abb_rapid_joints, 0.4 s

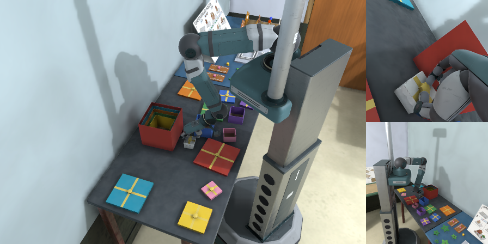R joints -47 88 118 -71 -9, 298 270 35, 17 5 -98, 58 80 14, 6, tips 18 32 106, 19 61 108, 7 45 63. Torso joints 905. Base. Camera -520 913 1213, 56 -42 -71, -63 -78 -4
MoveAbsJ [-47.0,88.3,117.7,-71.4,-8.9], vmax, fine, tool0;
g_MoveTo 6.0;
Set_thumb [17.6,31.9,106.2];
Set_index [18.6,60.8,108.0];
Set_middle [6.5,44.9,62.8];
Set_torso [904.6];
Set_base [0.0,0.0,0.0];

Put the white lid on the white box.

MoveAbsJ [-47.5,89.5,115.7,-70.8,-8.3], vmax, fine, tool0;
g_MoveTo 0.0;
Set_thumb [17.2,34.0,104.8];
Set_index [19.3,55.8,105.9];
Set_middle [6.6,44.9,62.8];
